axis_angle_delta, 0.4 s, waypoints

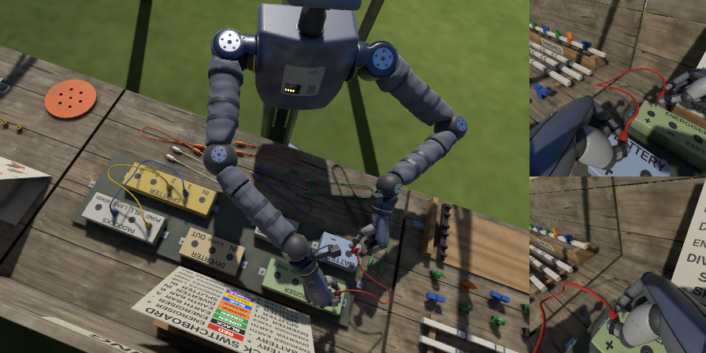R 726 108 123, -1 68 -73, 100 0 -2, 2, tips 15 34 124, 16 58 125, 6 45 62, -10 43 56, -22 42 51. L 597 186 117, 34 -60 -72, -87 -50 1, 3, tips 16 -34 125, 16 -58 126, 6 -45 63, -10 -43 56, -22 -42 51. Base. Camera 812 -189 1081, -43 8 -90, 1 100 9

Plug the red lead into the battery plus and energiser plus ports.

right position: 0.3 0.2 -2.0; rotation: 0.39 -0.54 -0.74 0.1; gripper: 0.1; thumb: 0.3 2.0 -0.7; index: 0.4 -2.0 -0.9; middle: 0.0 0.0 0.0; ring: 0.0 0.0 0.0; little: 0.1 -0.1 0.0
left position: -0.1 0.1 -1.6; rotation: 0.32 -0.61 0.72 0.1; gripper: 0.0; thumb: 0.1 -1.2 -0.3; index: 0.2 1.1 -0.4; middle: 0.0 0.0 0.0; ring: 0.0 0.1 0.1; little: 0.1 0.0 0.0
base: 0.0 0.0 0.0
